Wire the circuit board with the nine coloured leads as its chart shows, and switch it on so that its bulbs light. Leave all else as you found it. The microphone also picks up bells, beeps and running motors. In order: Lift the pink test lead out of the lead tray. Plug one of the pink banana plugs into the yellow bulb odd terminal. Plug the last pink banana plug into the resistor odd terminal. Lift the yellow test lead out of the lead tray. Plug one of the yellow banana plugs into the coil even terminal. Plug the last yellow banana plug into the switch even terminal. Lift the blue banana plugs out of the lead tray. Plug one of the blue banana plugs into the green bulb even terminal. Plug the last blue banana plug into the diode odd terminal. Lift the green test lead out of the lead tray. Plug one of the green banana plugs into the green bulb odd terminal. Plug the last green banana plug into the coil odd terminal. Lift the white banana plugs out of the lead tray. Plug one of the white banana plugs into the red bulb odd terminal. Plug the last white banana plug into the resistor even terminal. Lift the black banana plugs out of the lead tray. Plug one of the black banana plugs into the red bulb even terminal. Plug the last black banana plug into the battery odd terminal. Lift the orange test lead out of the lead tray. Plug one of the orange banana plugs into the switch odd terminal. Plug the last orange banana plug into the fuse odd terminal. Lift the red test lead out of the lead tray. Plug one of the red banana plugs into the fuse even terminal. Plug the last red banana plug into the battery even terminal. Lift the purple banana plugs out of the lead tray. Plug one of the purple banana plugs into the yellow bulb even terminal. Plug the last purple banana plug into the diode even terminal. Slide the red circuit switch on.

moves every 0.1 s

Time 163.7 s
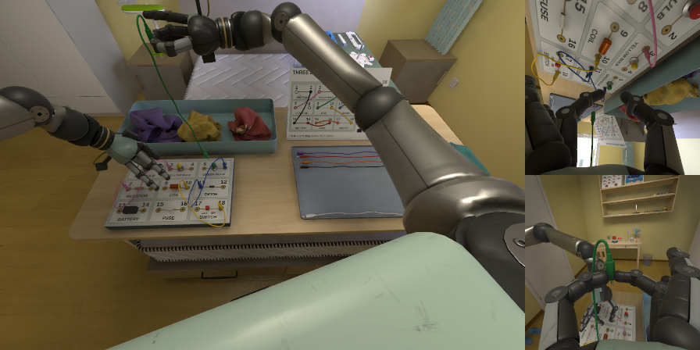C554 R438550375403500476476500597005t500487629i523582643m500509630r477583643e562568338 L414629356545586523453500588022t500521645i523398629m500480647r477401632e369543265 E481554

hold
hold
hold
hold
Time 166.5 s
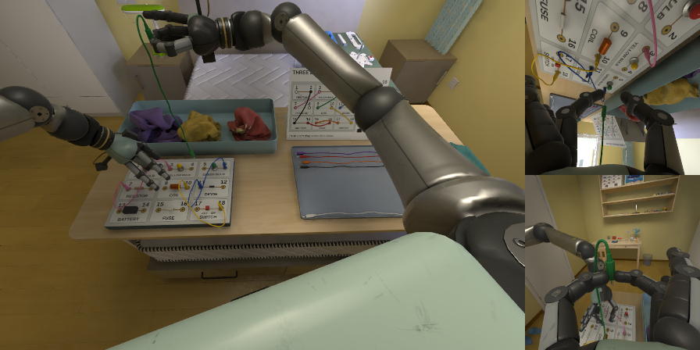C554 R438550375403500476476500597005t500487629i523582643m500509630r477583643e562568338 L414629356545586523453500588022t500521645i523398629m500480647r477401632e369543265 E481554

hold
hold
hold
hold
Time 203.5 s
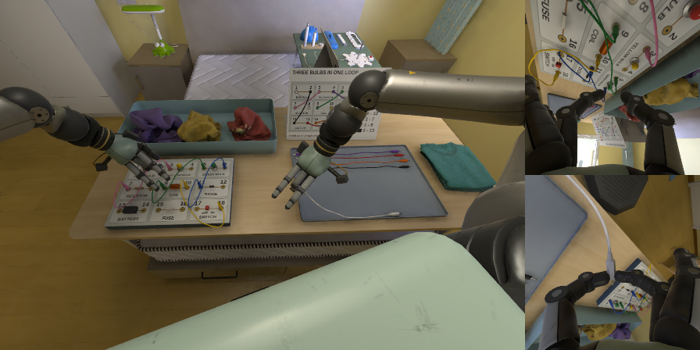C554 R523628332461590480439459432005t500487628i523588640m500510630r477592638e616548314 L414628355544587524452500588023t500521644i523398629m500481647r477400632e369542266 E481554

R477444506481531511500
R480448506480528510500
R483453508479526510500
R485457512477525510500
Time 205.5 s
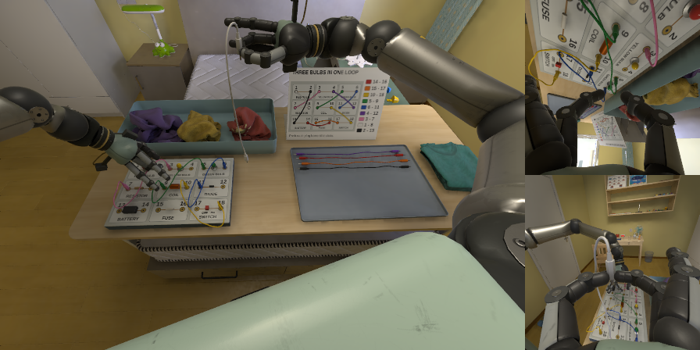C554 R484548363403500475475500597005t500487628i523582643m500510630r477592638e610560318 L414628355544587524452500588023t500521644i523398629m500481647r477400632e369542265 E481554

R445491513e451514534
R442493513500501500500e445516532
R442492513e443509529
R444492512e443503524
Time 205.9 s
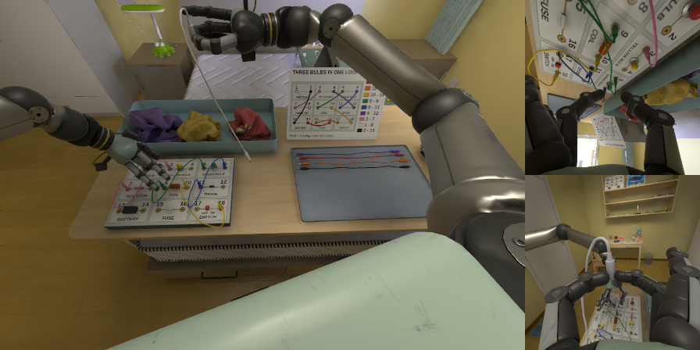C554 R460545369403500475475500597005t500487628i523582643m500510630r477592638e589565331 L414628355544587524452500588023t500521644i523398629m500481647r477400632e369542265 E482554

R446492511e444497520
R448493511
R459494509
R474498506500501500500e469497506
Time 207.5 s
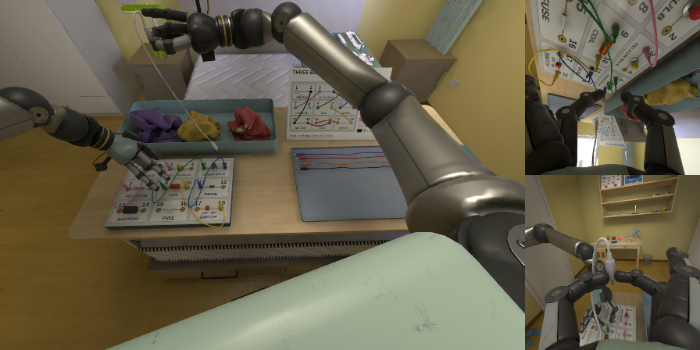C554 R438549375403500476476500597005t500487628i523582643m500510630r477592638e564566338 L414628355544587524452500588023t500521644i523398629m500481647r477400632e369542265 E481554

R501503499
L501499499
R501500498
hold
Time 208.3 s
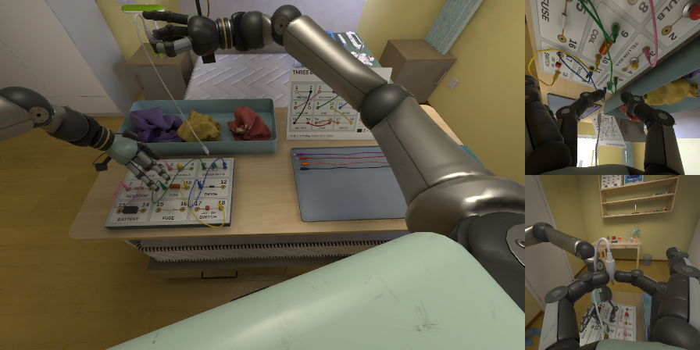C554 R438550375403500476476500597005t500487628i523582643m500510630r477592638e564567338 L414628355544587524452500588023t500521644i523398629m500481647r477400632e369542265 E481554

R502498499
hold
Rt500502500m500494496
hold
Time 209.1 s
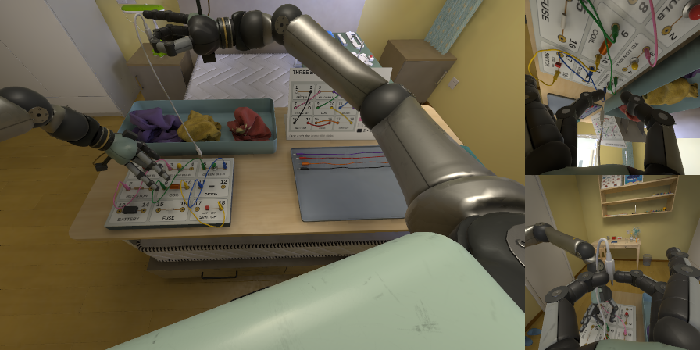C554 R438550375403500476476500597005t500486629i523582643m500509630r477592638e564567338 L414628355544587524452500588023t500521644i523398629m500481647r477400632e369542265 E481554

hold
hold
hold
hold
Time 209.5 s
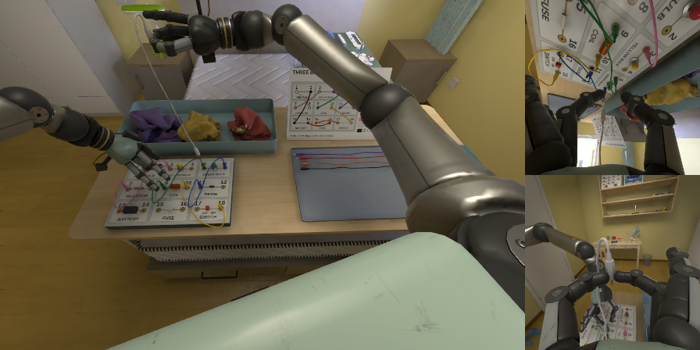C554 R438550375403500476476500597005t500486629i523582643m500509630r477592638e564567338 L414628355544587524452500588023t500521644i523398629m500481647r477400632e369542265 E481554

hold
hold
hold
hold
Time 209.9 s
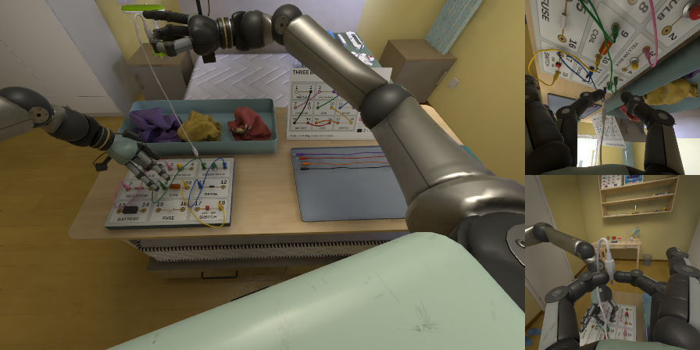C554 R438550375403500476476500597005t500486629i523582643m500509630r477592638e564567338 L414628355544587524452500588023t500521644i523398629m500481647r477400632e369542265 E481554

hold
hold
hold
hold
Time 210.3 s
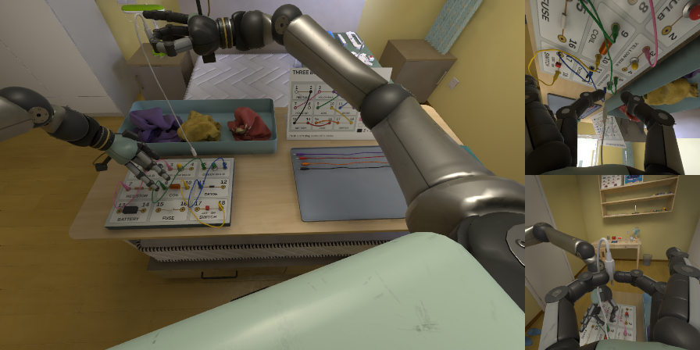C554 R438550375403500476476500597005t500486629i523582643m500509630r477592638e564567338 L414628355544587524452500588023t500521644i523398629m500481647r477400632e369542265 E481554

hold
hold
hold
hold
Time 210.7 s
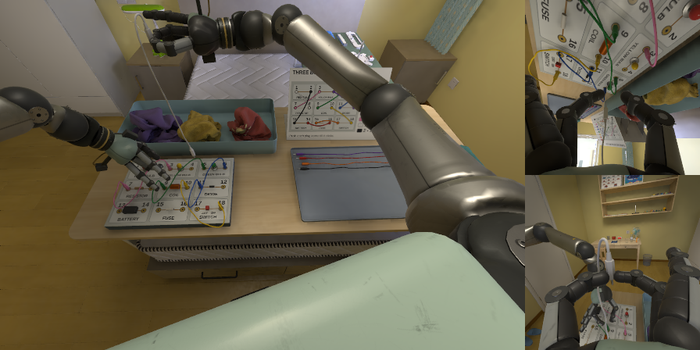C554 R438550375403500476476500597005t500486629i523582643m500509630r477592638e564567338 L414628355544587524452500588023t500521644i523398629m500481647r477400632e369542265 E481554

hold
hold
hold
hold
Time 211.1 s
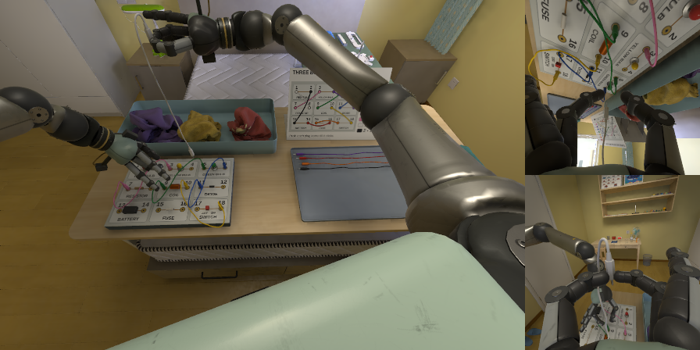C554 R438550375403500476476500597005t500486629i523582643m500509630r477592638e564567338 L414628355544587524452500588023t500521644i523398629m500481647r477400632e369542265 E481554

hold
hold
hold
hold
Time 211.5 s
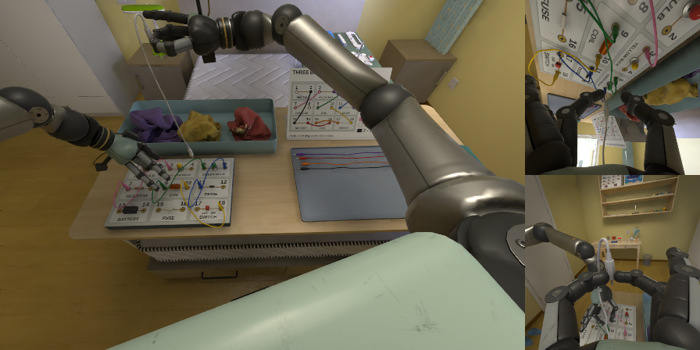C554 R438550375403500476476500597005t500486629i523582643m500509630r477592638e564567338 L414628355544587524452500588023t500521644i523398629m500481647r477400632e369542265 E481554

hold
hold
hold
hold
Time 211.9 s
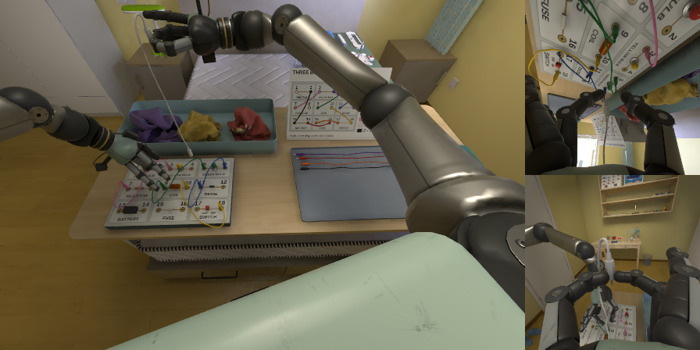C554 R438550375403500476476500597005t500486629i523582643m500509630r477592638e564567338 L414628355544587524452500588023t500521644i523398629m500481647r477400632e369542265 E481554

hold
hold
hold
hold
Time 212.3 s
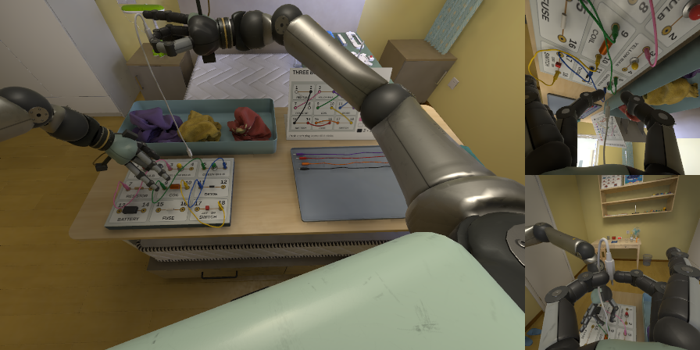C554 R438550375403500476476500597005t500486629i523582643m500509630r477592638e564567338 L414628355544587524452500588023t500521644i523398629m500481647r477400632e369542265 E481554

hold
L505499499500496500500t500501501m500499500
L510498500499490501500t500504501m500495500
L518497500497480502500t500504500
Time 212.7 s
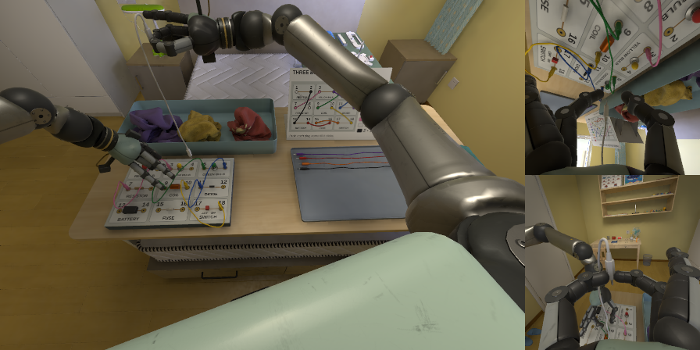C554 R438550375403500476476500597005t500486629i523582643m500509630r477592638e564567338 L417628355540587527443500582027t500523645i523398629m500478647r477400632e369542264 E481554

L525496500497472503500
Rt500503498m500495497 L529497500498468503500t500502500
L530497501499467502500
L529497502500467501500
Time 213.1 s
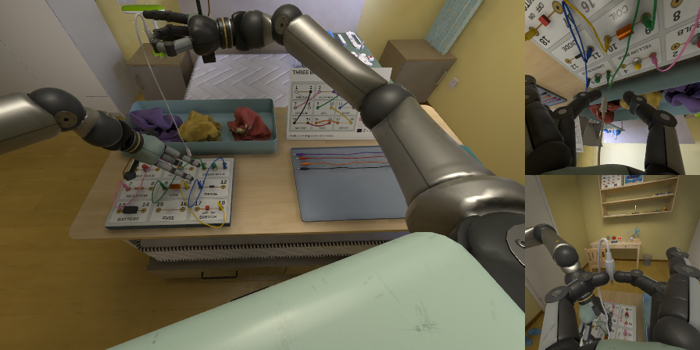C554 R438550375403500476476500597005t500487629i523582643m500509630r477592638e564567338 L428627356521589540412500547031t500525645i523398629m500476647r477400632e370543267 E481554

L528497503501467500500e519498524
L523498507503468499500
L518499510504470499500
L512500509503478499500
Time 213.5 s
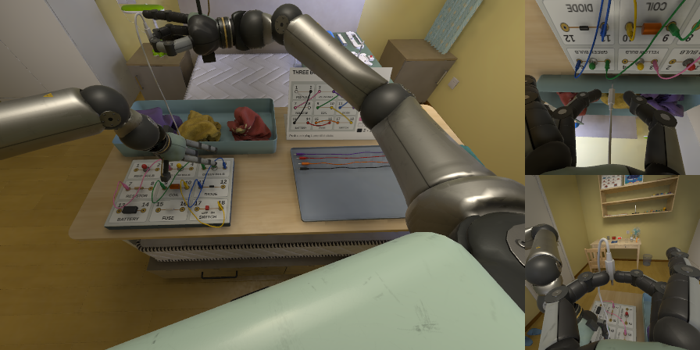C554 R438549375403500476476500597005t500487629i523582643m500509630r477592638e564567338 L437627360502587549400500504032t500525645i523398629m500476647r477400632e379543278 E481554

L506500506502486500500
L502499503502493500500
hold
hold
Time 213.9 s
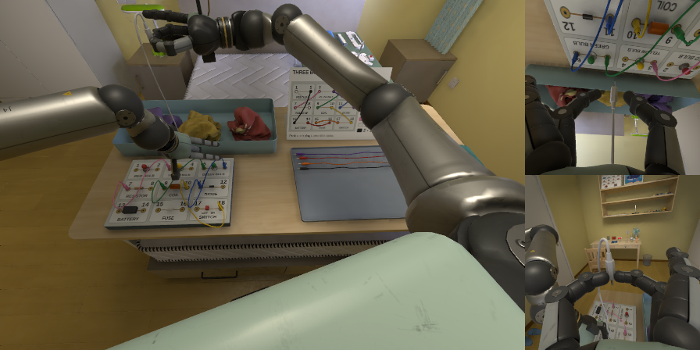C554 R438549375403500476476500597005t500487629i523582643m500509630r477592638e564567338 L438627362497586550400500494032t500525645i523398629m500476647r477400632e383544281 E481554

L500499504499489500500t500498500m500502500r500497497
L500499510499478500500t500495500m500505500
L502499509499476500500t500495500m500505500e530497522
L501499505500481500500t500495500m500505500
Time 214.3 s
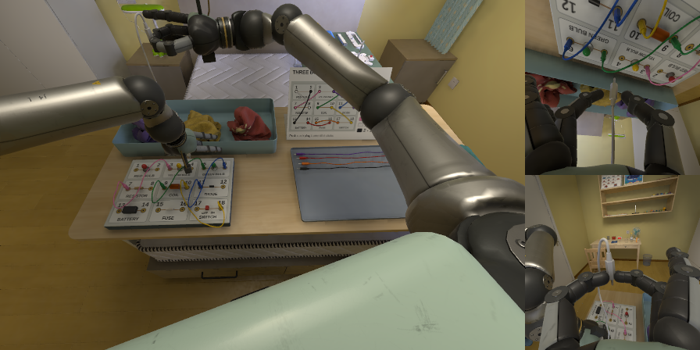C554 R438549375403500476476500597005t500487629i523582643m500509630r477592638e564567338 L437627365484587547406500467024t500521645i523398629m500480647r477401632e391543288 E481554

L500498501501489500500t500495500m500505500
L499499498500496500500t500495500m500505500
Lt500495500m500505500
Lt500495500m500505500
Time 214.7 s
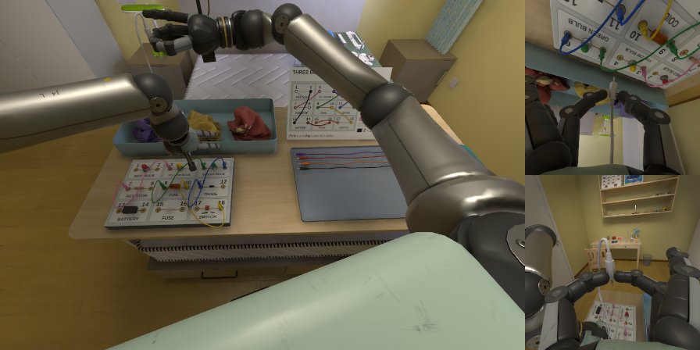C554 R438549375403500476476500597005t500487629i523582643m500509630r477592638e564567338 L437627365481587546408500461013t500516645i523398629m500486647r477401633e395543290 E481554

Lt500495500m500505500
Lt500495500m500505500
Lt500499499m500502499
L500499499t500492497i500502502m500513494r500498498
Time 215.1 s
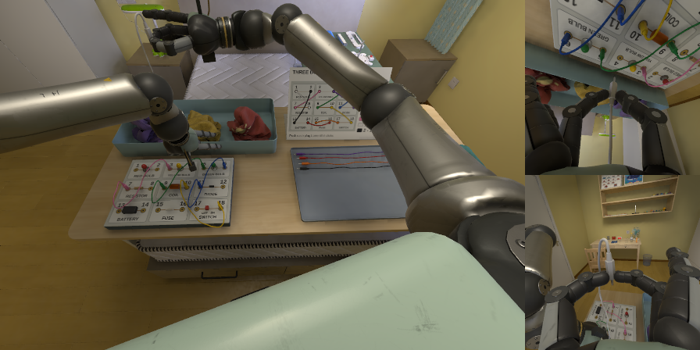C554 R438549375403500476476500597005t500487629i523582643m500509630r477592638e564567338 L437627365481587546408500461008t500514645i523398629m500488647r477401633e395543290 E481554

Lt500485493i500506505m500524487r500501501
Lt500479489m500531481r500504503
Lt500479489i500506505m500530482r500505504
Lt500479489i500506505m500530482r500506504
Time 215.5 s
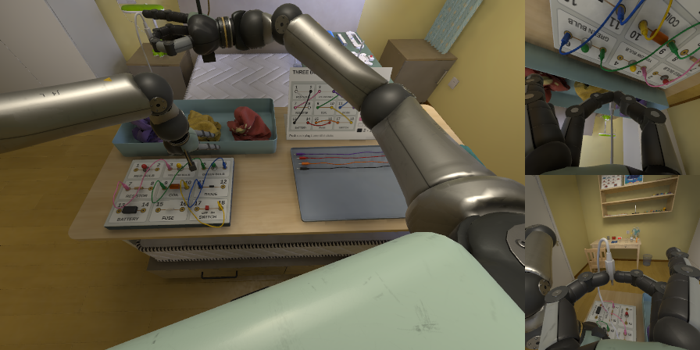C554 R438549375403500476476500597005t500487629i523582643m500509630r477592638e564567338 L437627365481587546408500461000t500508643i523404635m500497643r477406636e395543290 E481554

L500499499501499500500t500485493i500507505m500520489r500506504
Lt500483491i500507505m500523486r500505503
Lt500502502i500490492m500496504r500488491
Lt500500502m500498504
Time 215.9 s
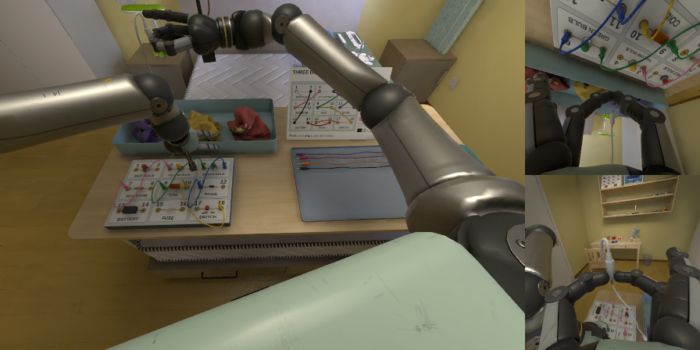C554 R438549375403500476476500597005t500487629i523582643m500509630r477592638e564567338 L437627365481587546408500460000t500509644i523404635m500495645r477404635e395543290 E481554

Lt500499502m500499503
Lt500496501m500502501
Lt500494497i500500499m500510495r500498498
Lt500484492i500503503m500524487r500501501
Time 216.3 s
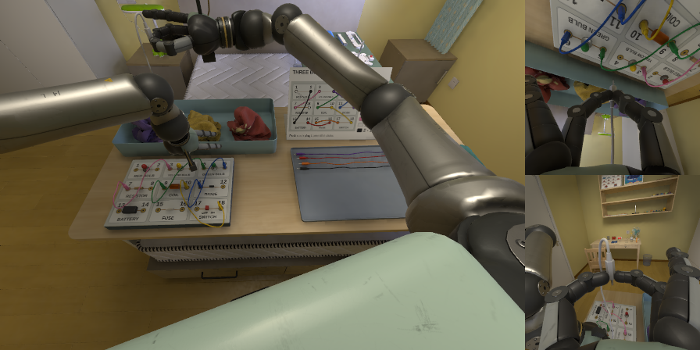C554 R438549375403500476476500597005t500487629i523582643m500509630r477592638e564567338 L437627365481587546408500460000t500508645i523399630m500495646r477400631e395543290 E481554

Lt500477486i500506505m500534477r500505504
Lt500477486i500506505m500534477r500507505
Li500506505r500507505
Lt500478487i500506505r500507505
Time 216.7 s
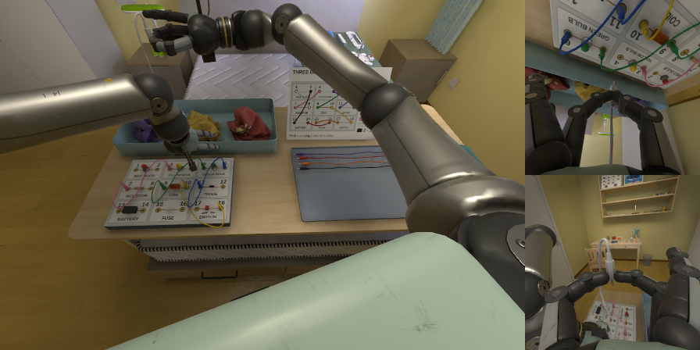C554 R438549375403500476476500597005t500487629i523582643m500509630r477592638e564567338 L437627365481587546408500460000t500507644i523405635m500496646r477407637e395543290 E481554

Li500507505r500507504
Lr500507504
Lt500482490i500502501m500528482r500502501
Lt500498496i500494495m500509493r500492495
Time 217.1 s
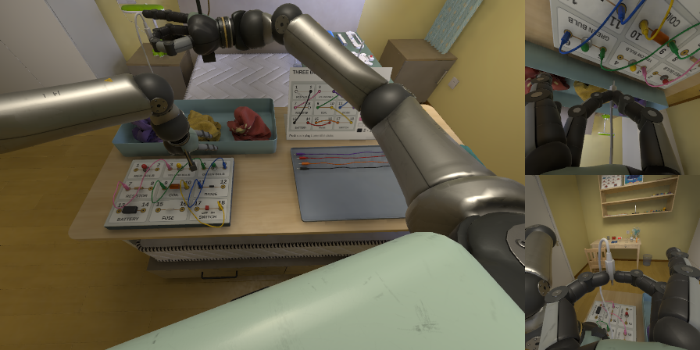C554 R438549375403500476476500597005t500487629i523582643m500509630r477592638e564567338 L437627365481587546408500460000t500507644i523411640m500496646r477414641e395543290 E481554

Lt500514500i500490493m500487500r500487491
Lt500518501i500489491m500480501r500487491
Li500492493r500491492
hold
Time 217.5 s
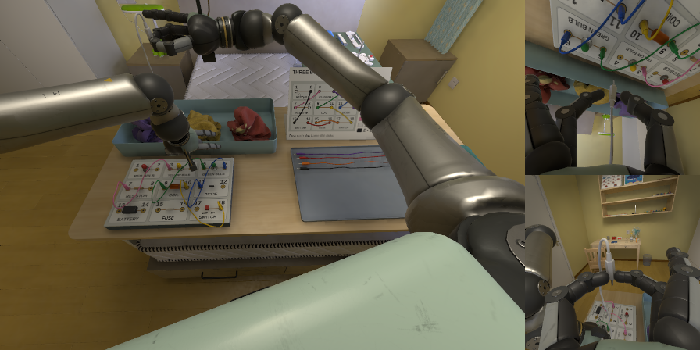C554 R438549375403500476476500597005t500487629i523582643m500509630r477592638e564567338 L437627365481587546408500460023t500521645i523400631m500480646r477400632e395543290 E481554

Li500497498
Lr500498499
hold
hold
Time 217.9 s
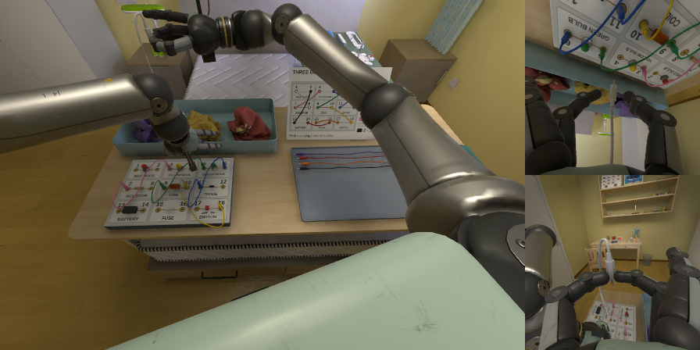C554 R438549375403500476476500597005t500487629i523582643m500509630r477592638e564567338 L437627365481587546408500460032t500525645i523397629m500476647r477397628e395543290 E481554

hold
hold
hold
L499499498500506500500
L498499498499512500500
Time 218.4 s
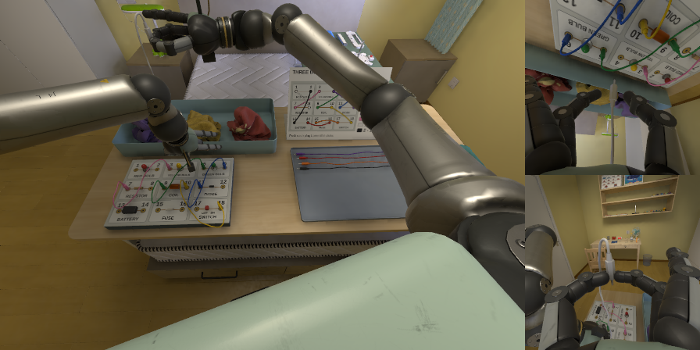C554 R438549375403500476476500597005t500487629i523582643m500509630r477592638e564567338 L437627365483587547406500466032t500525645i523397629m500476647r477397629e393543289 E481554

L497499498499520500500
L496499498499527501500
L495499498500531501500
L496498498501531501500
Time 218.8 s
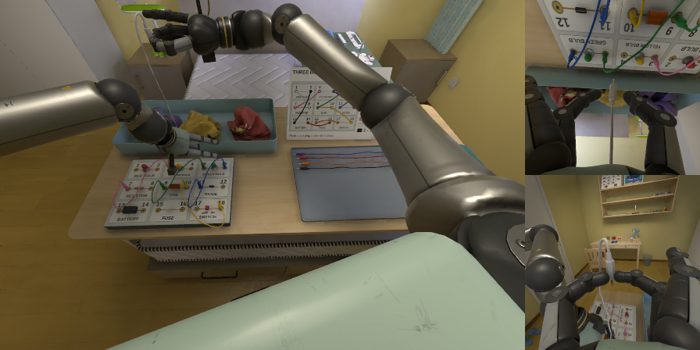C554 R438549375403500476476500597005t500487629i523582643m500509630r477592638e564567338 L436627365501587549400498505032t500525645i523397629m500476647r477397629e384543282 E481554

L497498499501524501500e485500486
L498499499501516500500
L500499499501509500500
hold
